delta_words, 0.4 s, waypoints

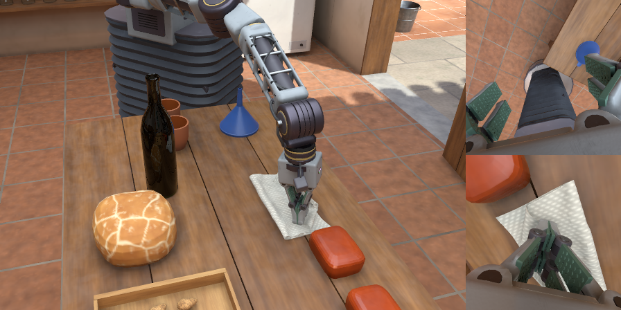R 157 684 783, 9 99 -5, -92 11 39, 0. L 196 324 1312, 0 100 0, -48 0 -88, 112. Camera 703, 1 56 83, 100 -1 0

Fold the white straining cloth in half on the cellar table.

R left 20 down 1 away 32 tipaway 0 L right 1
